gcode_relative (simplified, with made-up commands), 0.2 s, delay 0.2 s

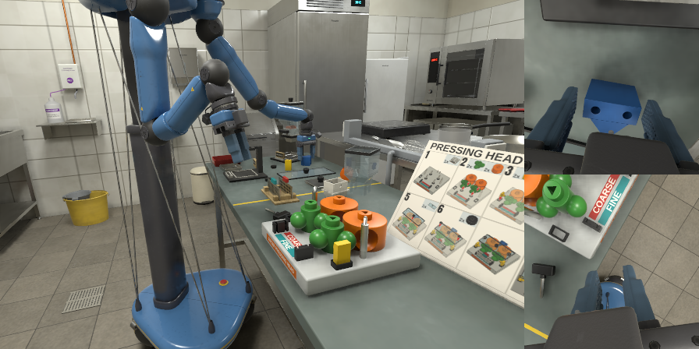R 373 -333 1033, 32 -13 -94, -31 -95 3, 26. L 445 582 825, 0 0 -100, 74 67 0, 74. Base. Camera 619 -1076 1208, -24 93 -28, 97 24 -3

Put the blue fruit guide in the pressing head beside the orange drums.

T2 G91 G1 X0.0 Y0.0 Z0.0 A0.0 B0.0 C0.0 S46.6
